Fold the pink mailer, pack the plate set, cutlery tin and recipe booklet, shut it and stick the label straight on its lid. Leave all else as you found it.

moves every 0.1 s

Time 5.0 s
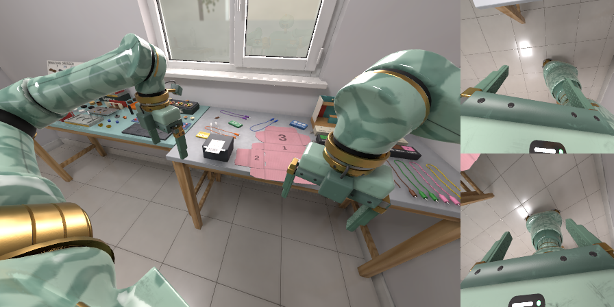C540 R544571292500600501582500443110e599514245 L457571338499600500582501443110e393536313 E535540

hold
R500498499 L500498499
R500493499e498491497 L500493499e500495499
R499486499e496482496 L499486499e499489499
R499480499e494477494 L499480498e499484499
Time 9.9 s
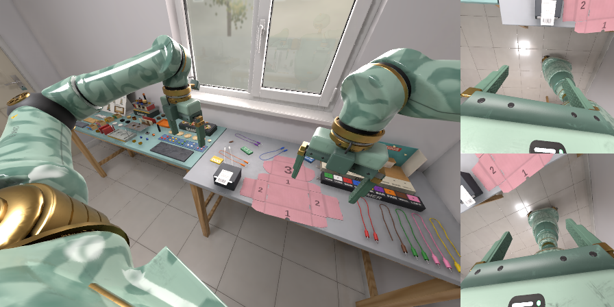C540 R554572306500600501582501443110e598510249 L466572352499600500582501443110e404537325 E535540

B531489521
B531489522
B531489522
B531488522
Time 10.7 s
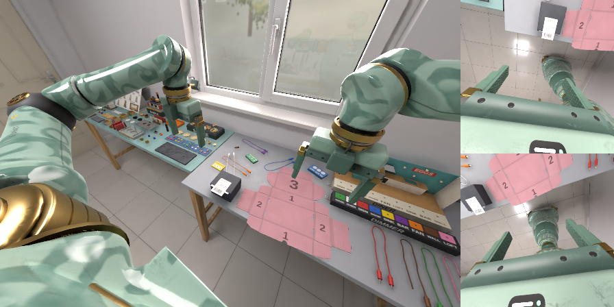C540 R554572306500600501582501443110e598510249 L466572352499600500582501443110e403537324 E535540

B529489521
B529490521
B528490520
B526490518
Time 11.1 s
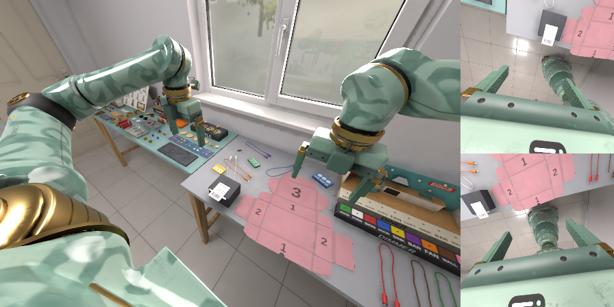C540 R554572306500600501582501443110e598510249 L466572352499600500582501443110e403537325 E535540

B525491518
B524491517
B522492516
B521492514
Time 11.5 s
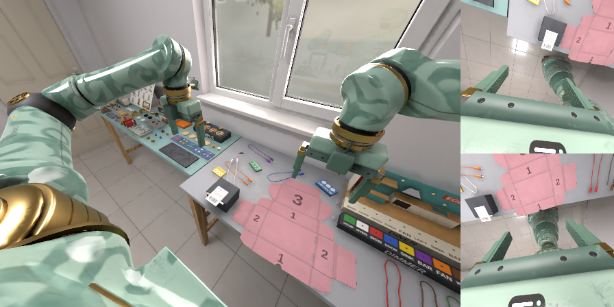C540 R554572306500600501582501443110e598510249 L466572352499600500582501443110e403537324 E535540

B519493513
B517494512
B515495511
B513495510
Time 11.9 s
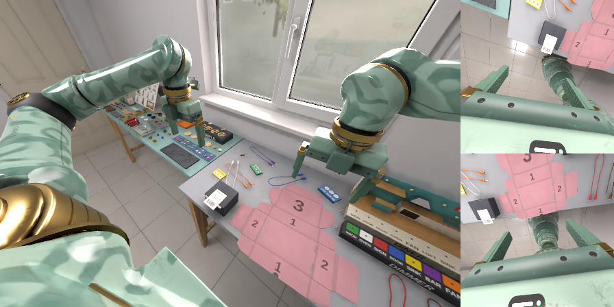C540 R554572306500600501582501443110e598510249 L466572352499600500582501443110e403537325 E535540

B511495508
B509496506
B507498504
B504499503
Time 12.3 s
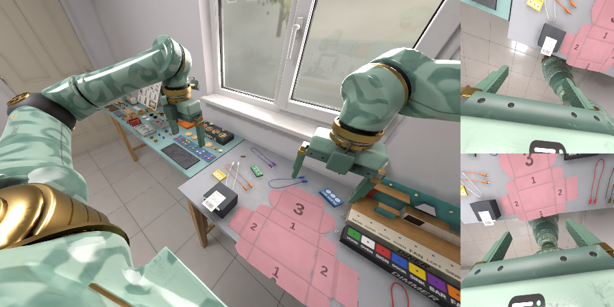C540 R554572306500600501582501443110e598510249 L466572352499600500582501443110e403537325 E535540

hold
hold
hold
hold
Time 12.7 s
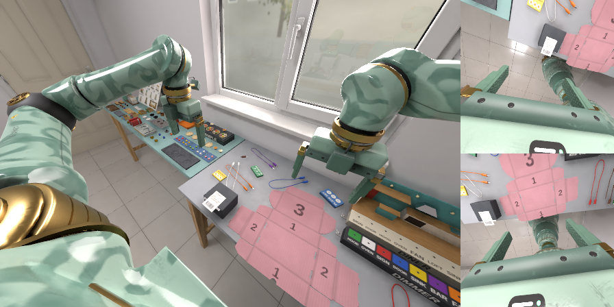C540 R554572306500600501582501443110e598510249 L467572352499600500582501443110e404537325 E535540

hold
hold
hold
hold
E488505
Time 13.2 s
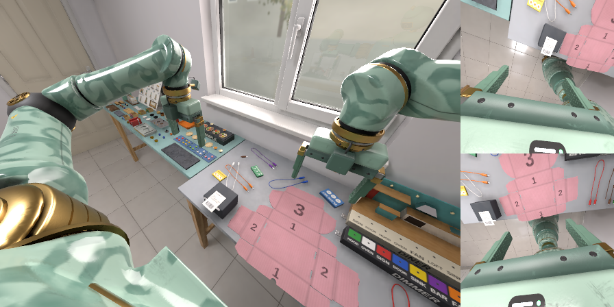C540 R554572306500600501582501443110e598510249 L466572352499600500582501443110e404537325 E535540

E461517
E427531
E399543
E389547
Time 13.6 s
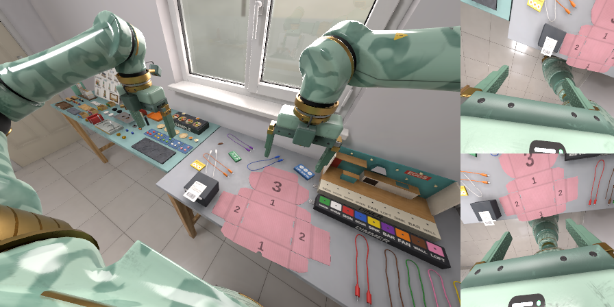C544 R539570315500600501591501459110e593508267 L445570344499600500591501459110e388536306 E525544

E400543
E430530
hold
hold
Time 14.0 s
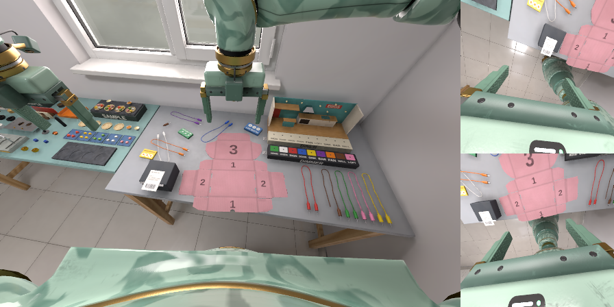C554 R502567325499600501600501498110e571505302 L404567315499600500600501498110e367532257 E501554

hold
hold
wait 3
R499500499
R497501497499500502500
